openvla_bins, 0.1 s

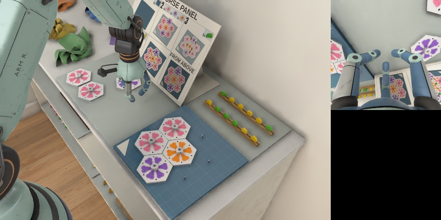R -104 -55 1011, 1 68 73, 19 -72 67, 29, tips 0 -23 147, 20 12 147, -19 11 146. Base. Camera 776, -1 -68 -73

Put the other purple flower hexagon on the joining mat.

123 115 140 128 131 133 52 128 128 128 128 128 128 128 128 128 128 128 128
